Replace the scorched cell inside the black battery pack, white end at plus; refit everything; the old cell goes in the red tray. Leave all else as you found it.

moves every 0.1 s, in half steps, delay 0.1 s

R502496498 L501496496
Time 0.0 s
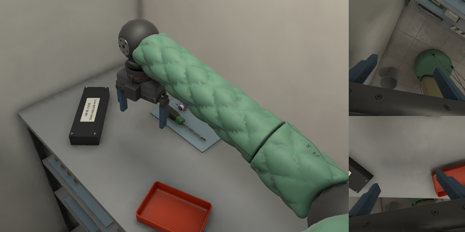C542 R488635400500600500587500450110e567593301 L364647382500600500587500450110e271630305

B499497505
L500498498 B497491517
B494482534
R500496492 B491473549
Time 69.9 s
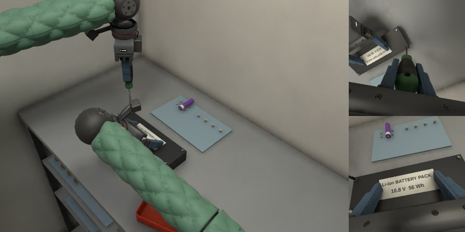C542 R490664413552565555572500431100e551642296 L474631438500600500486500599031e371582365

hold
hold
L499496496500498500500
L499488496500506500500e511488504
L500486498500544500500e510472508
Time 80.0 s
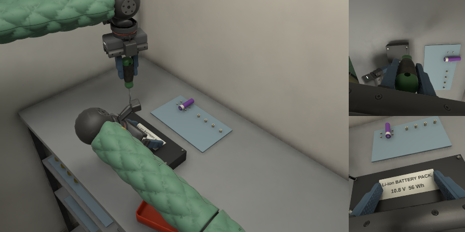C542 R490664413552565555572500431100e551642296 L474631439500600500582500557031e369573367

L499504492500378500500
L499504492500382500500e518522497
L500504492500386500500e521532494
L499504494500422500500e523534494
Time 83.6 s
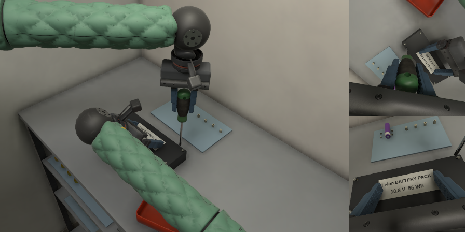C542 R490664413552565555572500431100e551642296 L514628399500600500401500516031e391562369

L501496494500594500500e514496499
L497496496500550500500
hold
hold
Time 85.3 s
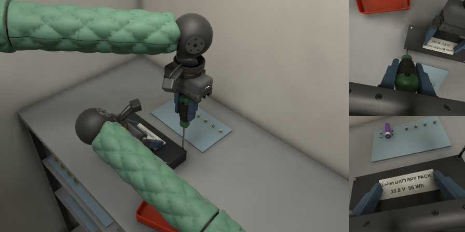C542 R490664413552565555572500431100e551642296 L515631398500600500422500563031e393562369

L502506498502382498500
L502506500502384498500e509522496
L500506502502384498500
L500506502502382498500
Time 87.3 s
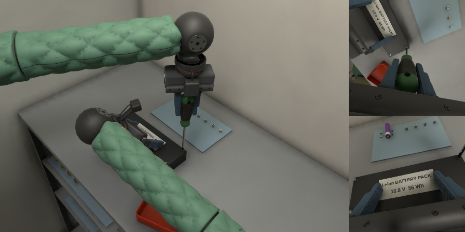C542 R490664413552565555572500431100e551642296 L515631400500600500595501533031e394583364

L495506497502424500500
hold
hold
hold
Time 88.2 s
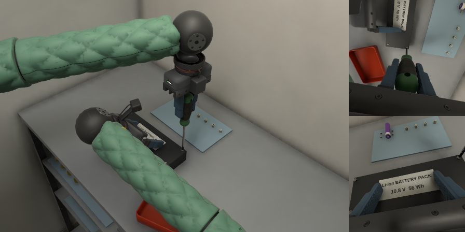C542 R490664413552565555572500431100e551642296 L515630400499600500584501554031e394582364

L502496498500616500500
L502496500500616500500
L502496498500612500500e507476505
L502498498500616500500
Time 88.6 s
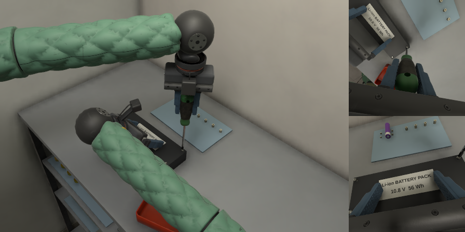C542 R490664413552565555572500431100e551642296 L515630400499600500599501486031e394578365

L500498498500614500500
L499498496498616500500e511480504
L499496494500614500500
L499496494500616500500
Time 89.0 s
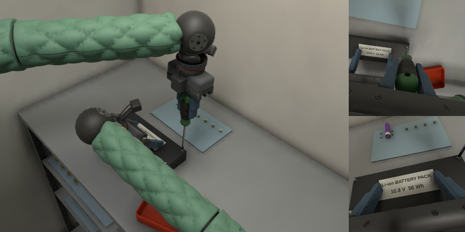C542 R490664413552565555572500431100e551642296 L516630400500600500558500418031e394573367

L499496494500614500500
L499498494500616500500e509484502
L497498494500614500500
L495496495500616500500
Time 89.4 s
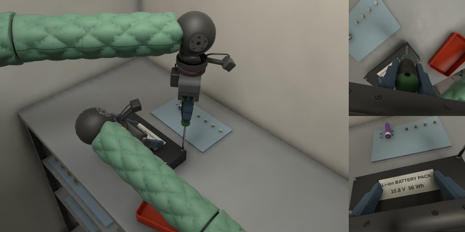C542 R490664413552565555572500431100e551642296 L516630399500600500480500402031e394569367

L495496495500616500500e506490501
L495498495500616500500
L495498497500614500500
L493498497500614500500e504490501
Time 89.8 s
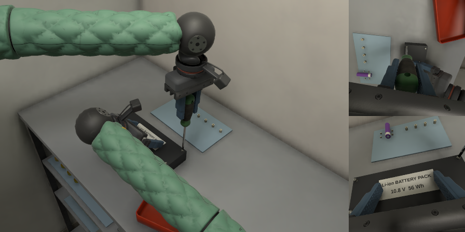C542 R490664413552565555572500431100e551642296 L516630398500600500414500448031e393566368

L493496497500616500500
L494496499500616500500
L494500499500612500500e508494500
L494504501500604500500
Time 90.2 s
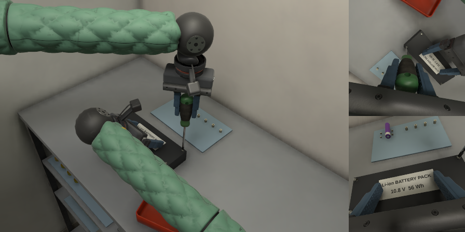C542 R490664413552565555572500431100e551642296 L515630398500600500404500527031e392563369

L496506499500586500500
L498506498500510500500
L499504496500434500500e509516496
L502504498500390500500
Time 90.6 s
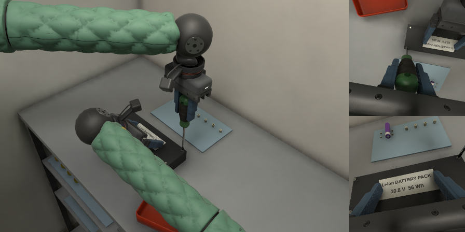C542 R490664413552565555572500431100e551642296 L515631398500600500428500570031e392562369

L502504498500382500500
L502504498500378500500e513524495
L502504498502382498500
L502504500500382498500
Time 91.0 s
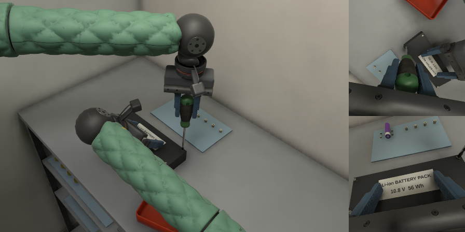C542 R490664413552565555572500431100e551642296 L515631398500600500400500497031e393564368

L500504500500380498500e511522496
L500504502500378500500
L500504502502380500500
L498504502502380500500
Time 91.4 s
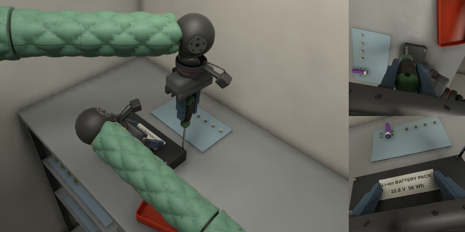C542 R490664413552565555572500431100e551642296 L516631398500600500434500425031e394567368

L496504503502382498500e509528494
L496504503500378500500
L496504503500378500500
L496504501502378500500e509528492
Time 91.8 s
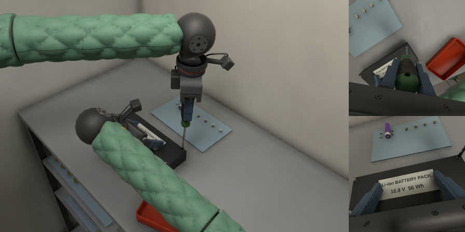C542 R490664413552565555572500431100e551642296 L516631399500600500511500401031e394571367

L494504501500380500500
L494504501500382500500
L494504501500380500500e506530491
L494504499500378500500
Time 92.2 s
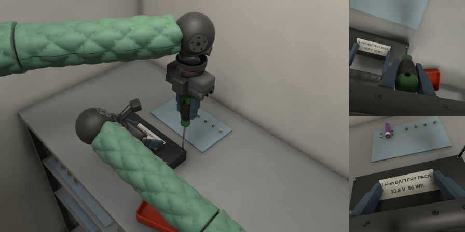C542 R490664413552565555572500431100e551642296 L516631400500600500581500441031e394576366

L491504498500380500500
L493504497500382500500e506534489
L493504497500382500500
L493504495500382500500
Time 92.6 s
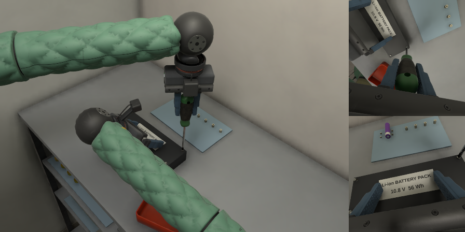C542 R490664413552565555572500431100e551642296 L515631400500600500598500520031e394581364

L495504495500422500500e508526490
L495504497500466500500
hold
hold
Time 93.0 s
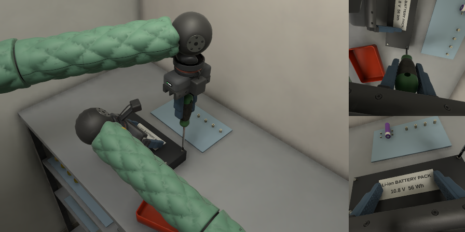C542 R490664413552565555572500431100e551642296 L514631400500600500573500569031e394585363

L498496498
L498488498500506500500
L500488498500544500500
L500490498500586500500e510474508
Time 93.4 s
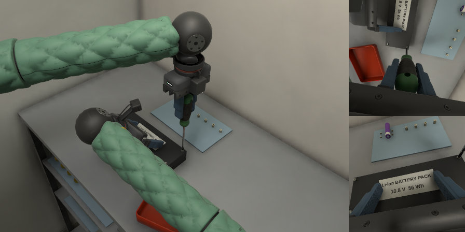C542 R490664413552565555572500431100e551642296 L514631400500600500573500568031e394585363

L502496498500608500500e508470509
L502494500500612500500
L502498498500614500500
L502496498500616500500e509478504
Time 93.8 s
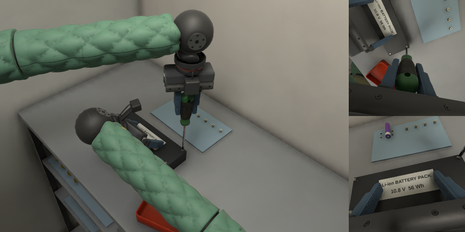C542 R490664413552565555572500431100e551642296 L515630400500600500600500507031e394580365

L499498496500616500500
L499496496500614500500e507476505
L499496496500616500500
L501496496500614500500
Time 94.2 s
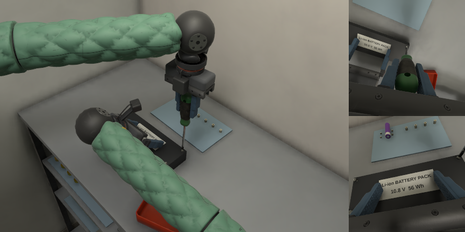C542 R490664413552565555572500431100e551642296 L516630400500600500573500431031e394575366

L499500494500614500500e509486502
L499498494500616500500
L497496496500618500500
L497498494500616500500e509486502
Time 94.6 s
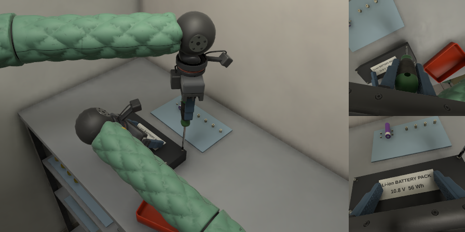C542 R490664413552565555572500431100e551642296 L516630399500600500500500400031e393570367

L495498495500616500500
L495496495500614500500
L495498495500614500500e506490501
L495496497500614500500
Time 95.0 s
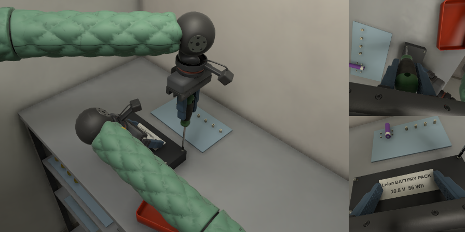C542 R490664413552565555572500431100e551642296 L516630398500600500427500432031e393567368

L493496497500614500500
L493498497500616500500e506492501
L494496499500614500500
L494496499500616500500
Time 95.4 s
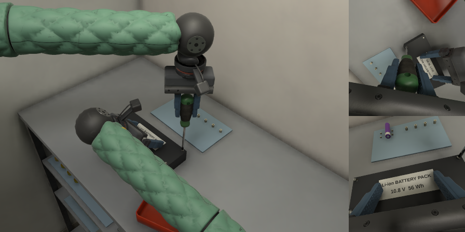C542 R490664413552565555572500431100e551642296 L515631398500600500400500505031e392564369

L494504499500604500500e510498500
L496508501500582500500
L498506498500510500500
L499504496500436500500e509518496
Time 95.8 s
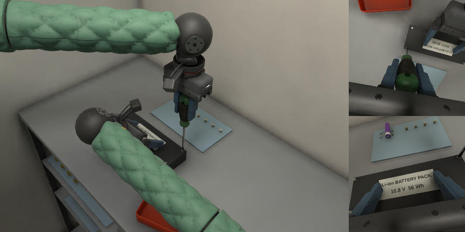C542 R490664413552565555572500431100e551642296 L514631398500600500429500570031e392562369

L501504496500390500500
L502504498500380500500
L502504498500380500500e509524494
L500504500500380498500
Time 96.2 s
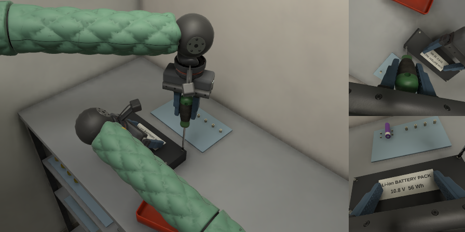C542 R490664413552565555572500431100e551642296 L515631398499600500402499519031e393564369

L500504500500380498500e511522496
L500504500500380500500
L500504500500382500500
L500504502500380500500e513526493
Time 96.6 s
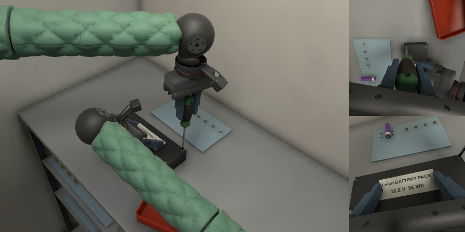C542 R490664413552565555572500431100e551642296 L516631398500600500420500440031e393567368

L498504502500378500500
L498504502500380500500
L496504501502380500500e511528494
L496504501500380500500
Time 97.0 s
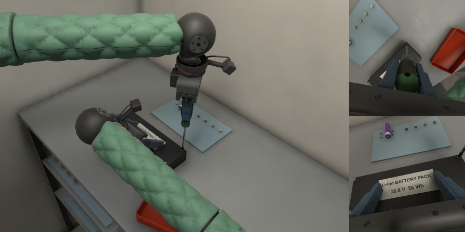C542 R490664413552565555572500431100e551642296 L516631399500600500491500400031e394571367

L494504501500380500500e509528492
L494504501500378500500
L494504501500380500500e509528492
L494504499500382500500
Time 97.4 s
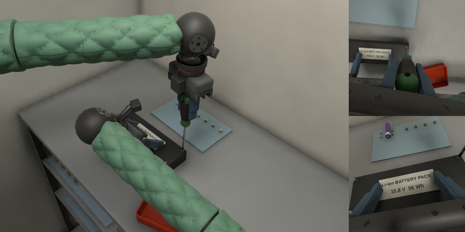C542 R490664413552565555572500431100e551642296 L516631400500600500568500426031e394575366

L494504499500380500500
L493504497500378500500e508534488
L493504497500380498500
L493504497500378498500e508534488
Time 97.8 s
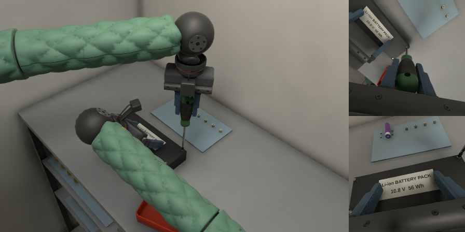C542 R490664413552565555572500431100e551642296 L515631400500600500600500500031e394580365

L493506497500384500500
L495506497500422500500
L497506496500466500500
hold
